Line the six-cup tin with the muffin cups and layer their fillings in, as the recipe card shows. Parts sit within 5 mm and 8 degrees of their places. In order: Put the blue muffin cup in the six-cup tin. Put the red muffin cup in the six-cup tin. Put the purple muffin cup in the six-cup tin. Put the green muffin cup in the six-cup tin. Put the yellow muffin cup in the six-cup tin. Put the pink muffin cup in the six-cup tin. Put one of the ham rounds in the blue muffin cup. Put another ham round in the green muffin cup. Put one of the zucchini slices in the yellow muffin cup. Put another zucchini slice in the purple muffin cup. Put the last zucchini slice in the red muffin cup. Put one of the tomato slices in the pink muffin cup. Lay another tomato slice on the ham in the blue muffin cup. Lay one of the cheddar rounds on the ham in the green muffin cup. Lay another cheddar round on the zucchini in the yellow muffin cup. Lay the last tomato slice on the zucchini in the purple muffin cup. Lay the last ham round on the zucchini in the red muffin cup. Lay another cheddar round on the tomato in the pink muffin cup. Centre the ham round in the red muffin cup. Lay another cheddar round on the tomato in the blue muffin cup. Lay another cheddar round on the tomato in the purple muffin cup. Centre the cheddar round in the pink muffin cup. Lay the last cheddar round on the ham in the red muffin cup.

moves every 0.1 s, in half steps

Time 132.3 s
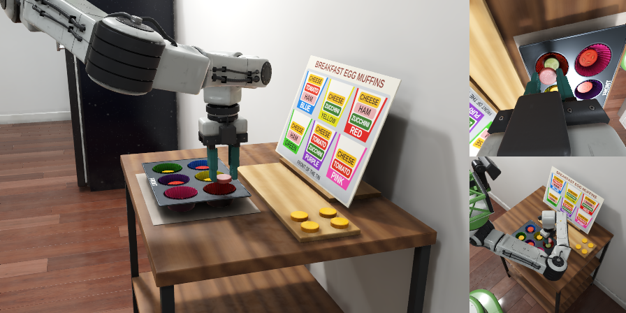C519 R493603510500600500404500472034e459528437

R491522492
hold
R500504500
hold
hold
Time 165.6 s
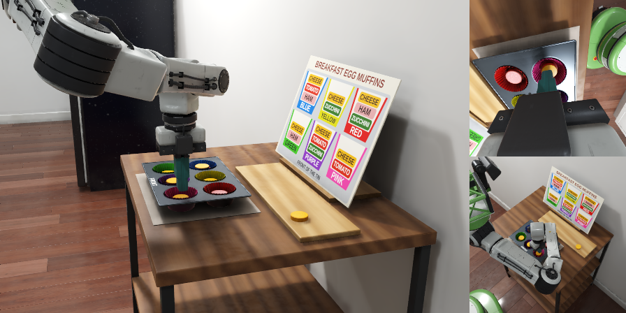C519 R472604503500600500404500472000e445526428

R497496499
hold
hold
R500500500
R504494500500500500540
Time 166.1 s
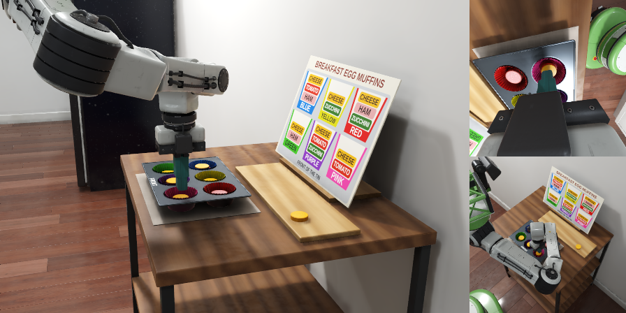C519 R472604503500600500404500472000e445526428

R508482498500500500540
R526474490500500500540e501486497
R555472480500500500540
R581478472500500500539
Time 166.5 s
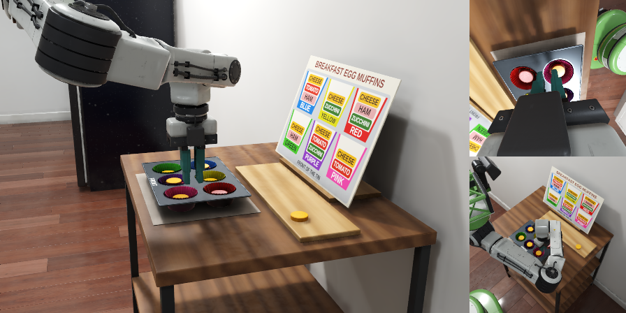C519 R480599500500600500404500472021e446523427

R596488466500500500500
R603494462
R606498463e527500515
R606500463
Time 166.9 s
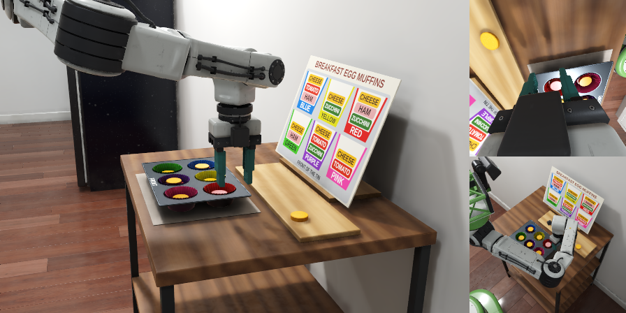C519 R502598493500600500404500473046e451520430

R604500464
R604502464
R598506465
R584512470
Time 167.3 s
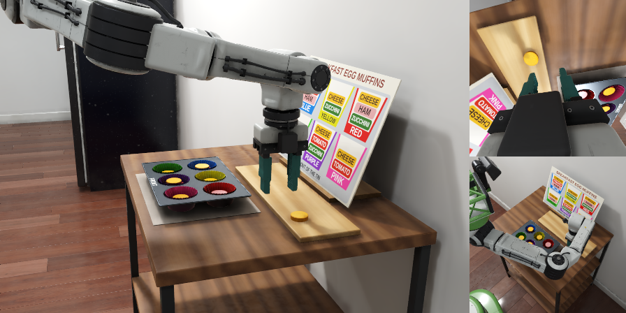C519 R521599486500600500404500472046e459520435

R565520477
R542524485
R521522493
R507514496
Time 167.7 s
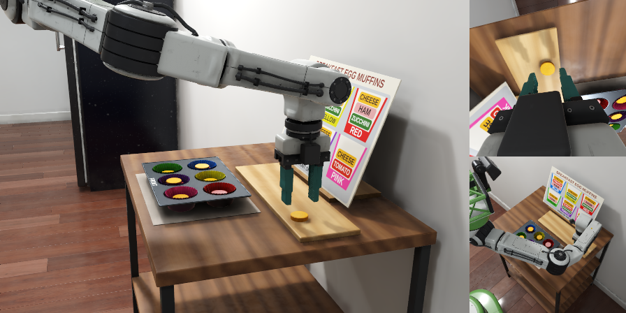C519 R532603482500600500404500473046e464523440

R502506499
hold
hold
R498510501
R498520501
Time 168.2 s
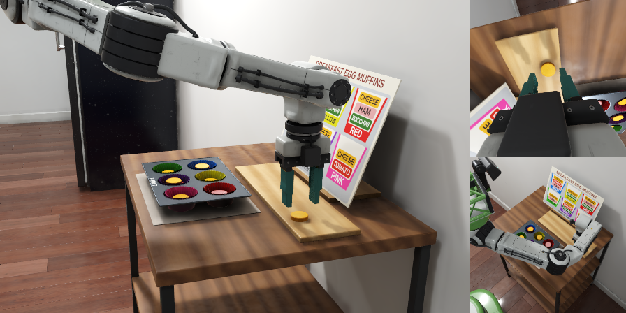C519 R532604482500600500404500472046e464524440

R498528501
R500528500
R500522500
R500514500
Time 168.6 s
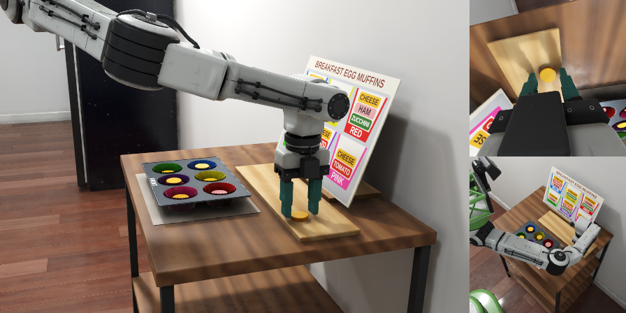C519 R532610482500600500404500472046e465527441

R500506500
hold
hold
R498500501500500500485
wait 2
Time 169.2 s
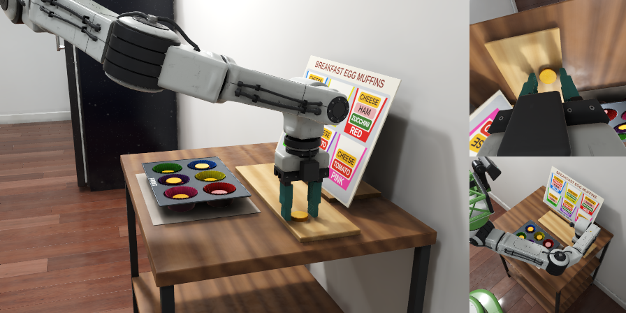C519 R532611483500600500404500472046e465527441

R499498498
hold
hold
R500492500
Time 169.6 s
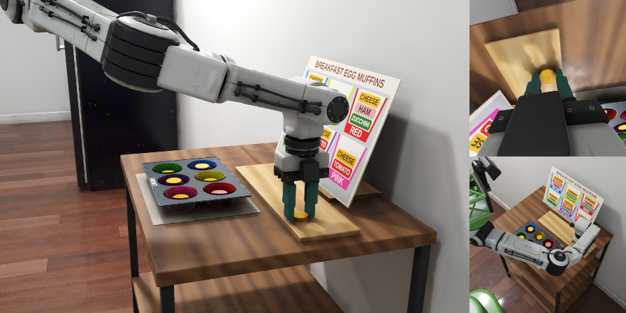C519 R531611482500600500404500472033e464527441

R500478500
R491462508
R471448521
R446450538e477478476
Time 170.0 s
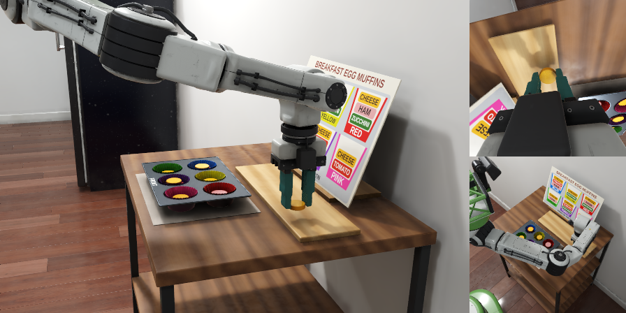C519 R529604484500600500404500472033e463523439

R423464551
R408484561
R403494564
R405500563
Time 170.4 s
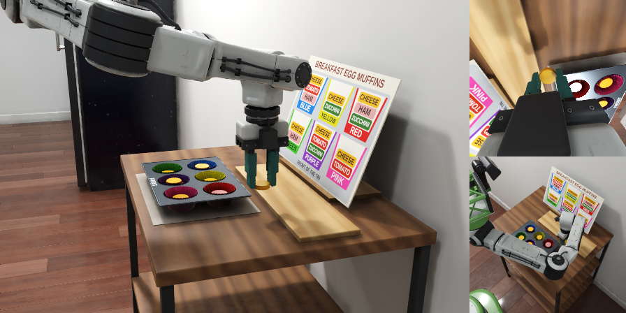C519 R511599496501600500404501472033e459521435

R408504561
R420512554
R439522542e501524506
R460528527e499530507
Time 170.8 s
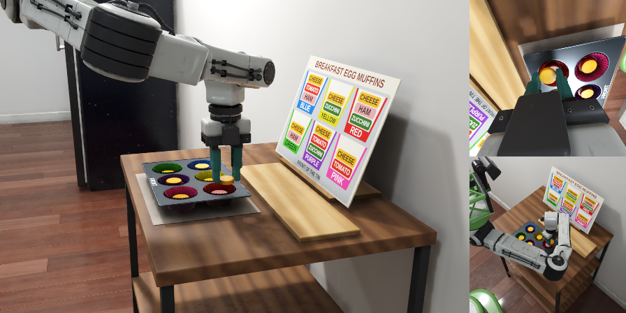C519 R494602507501600500404500472033e459524435

R482526513
R495518503
hold
hold
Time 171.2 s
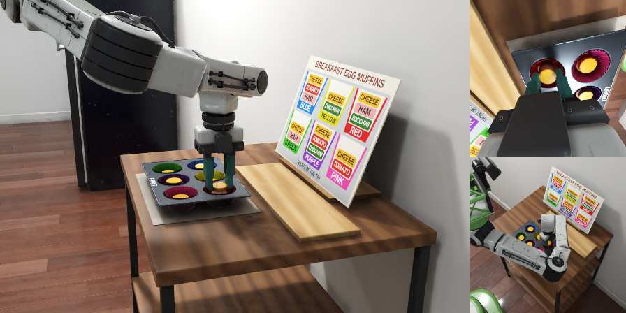C519 R492606509500600500404500472033e459527436

hold
hold
R500498500500500500513
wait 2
R500500500
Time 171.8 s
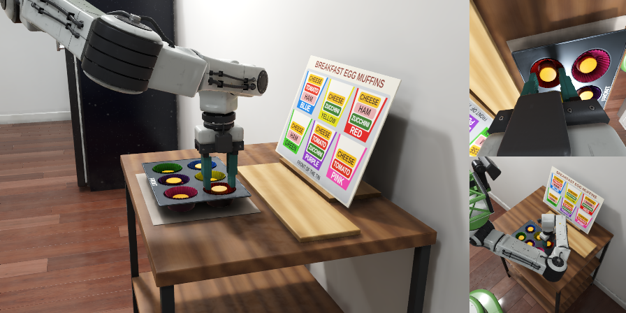C519 R492606509500600500404500472046e459527436

hold
hold
R500498500500500500534
R500490500
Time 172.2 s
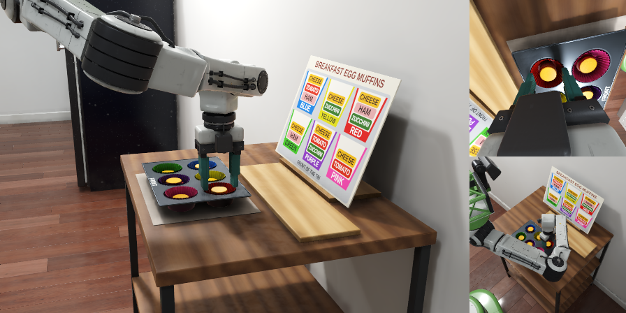C519 R492605509500600500404500472059e459527436

R498478501
R496456500
R489436497
R479422491
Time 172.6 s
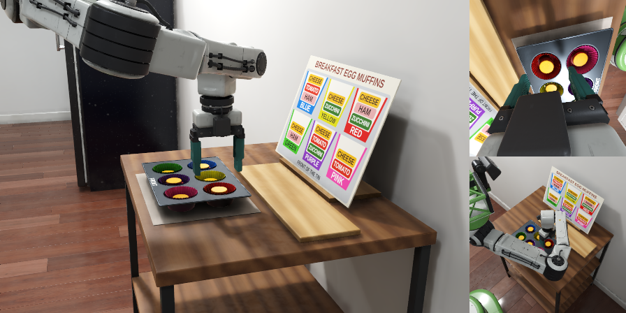C519 R490595509500600500404500472080e458521435

R465418490
R457424490
R456436488e471468477
R461450488
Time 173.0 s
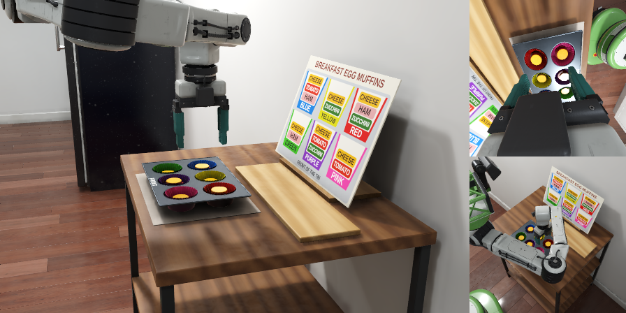C519 R483581507500600500404500472080e454512430

R467462491
R478476494
R486486496
R495494498
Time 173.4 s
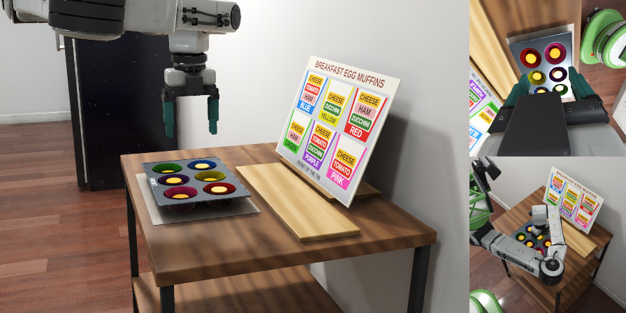C519 R477575505500600500404500472080e450508428

hold
R498500501
hold
hold
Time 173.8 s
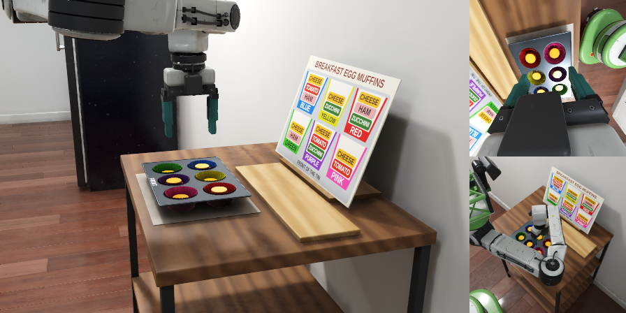C519 R477575505500600500404500472080e450508428

hold
hold
hold
hold
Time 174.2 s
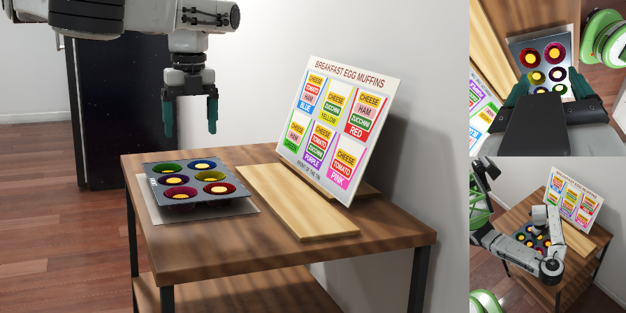C519 R477575505500600500404500472080e450508428

done
